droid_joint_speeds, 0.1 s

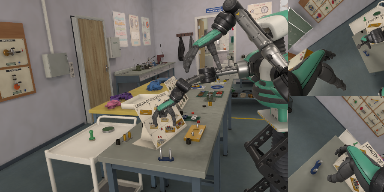R joints 87 11 -87 81 47 -81 76, 568 56 188, 0 0 -100, 100 -7 0, 77, tips 15 1 124, 24 93 126, 6 93 125, -10 40 66, -21 39 60. L joints 97 68 -41 118 87 -111 44, 387 279 488, 0 0 -100, -100 0 0, 96, tips 15 12 123, 21 -106 124, 4 -106 125, -13 -107 122, -28 -104 102. Torso joints 297. Base. Camera 455 1129 584, 19 -96 -22, -98 -17 -9

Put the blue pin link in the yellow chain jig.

[-0.26, -0.32, -0.29, -0.50, -0.28, 0.38, 0.24, 0.20, 0.000, 0.000, 0.000, 0.000, 0.000, 0.000, 0.000, 0.000, 0.000, 0.000, 0.000, 0.000, 0.000, 0.000, 0.000, -0.02, 0.01, 0.00, 0.01, 0.00, 0.02, 0.00, 0.00, 0.000, 0.000, 0.000, 0.000, 0.000, 0.000, 0.000, 0.000, 0.000, 0.000, 0.000, 0.000, 0.000, 0.000, 0.000, 0.005, 0.000, 0.000, 0.00]
